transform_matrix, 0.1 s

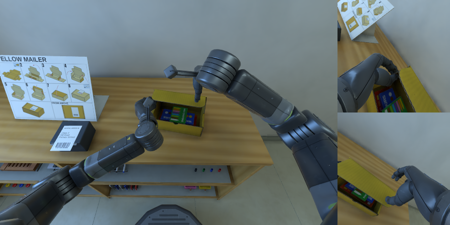R 491 -103 230, 20 -2 -98, 97 -11 20, 60, tips 15 9 125, 23 84 126, 7 84 126, -10 40 66, -22 39 59. L 538 66 133, 84 -44 -31, -43 -90 10, 0, tips 15 -41 124, 23 -52 124, 7 -53 125, -10 -43 56, -22 -42 51. Base. Head 0 47. Camera 87 0 572, 66 0 -75, 0 -100 0
right matrix: 0.112 0.974 0.199 0.491 0.994 -0.110 -0.022 -0.103 0.000 0.200 -0.980 0.230; gripper: 0.060; thumb: 0.015 0.009 0.125; index: 0.023 0.084 0.126; middle: 0.007 0.084 0.126; ring: -0.010 0.040 0.066; little: -0.022 0.039 0.059
left matrix: 0.319 -0.434 0.843 0.538 -0.050 -0.896 -0.442 0.066 0.946 0.099 -0.308 0.133; gripper: 0.000; thumb: 0.015 -0.041 0.124; index: 0.023 -0.052 0.124; middle: 0.007 -0.053 0.125; ring: -0.010 -0.043 0.056; little: -0.022 -0.042 0.051
base: 0.000 0.000 0.000
head: 0.000 0.820

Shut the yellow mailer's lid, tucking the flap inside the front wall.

right matrix: 0.112 0.993 0.025 0.499 0.994 -0.112 -0.004 -0.086 -0.002 0.025 -1.000 0.225; thumb: 0.015 0.010 0.125; index: 0.024 0.085 0.125; middle: 0.006 0.085 0.126; little: -0.021 0.039 0.058
left matrix: 0.321 -0.439 0.839 0.538 -0.050 -0.893 -0.448 0.066 0.946 0.101 -0.309 0.132; thumb: 0.020 -0.080 0.100; index: 0.019 -0.035 0.115; middle: 0.004 -0.032 0.112
